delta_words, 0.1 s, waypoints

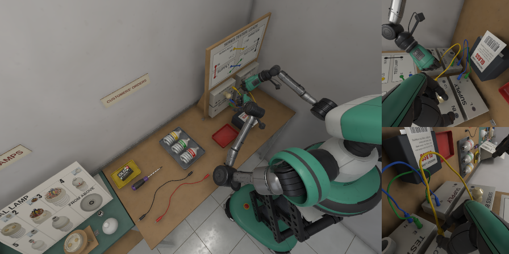R 313 881 883, -32 70 64, -73 24 -63, 2, tips 17 33 124, 16 55 125, 7 45 62, -10 43 56, -22 42 51. L 221 817 662, -58 71 39, -62 -7 -78, 13, tips 14 -27 124, 15 -67 125, 6 -44 74, -10 -40 66, -22 -39 60. Base. Camera 1053, -3 84 55, 100 4 0

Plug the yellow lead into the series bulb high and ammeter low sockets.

R away 2 tipaway 0 close 1t500507498i501493498m500500500r500500500l500500500 L left 1 tipaway 0 close 1t500500500i500500500m500500500r500500500l501500500 B500500500
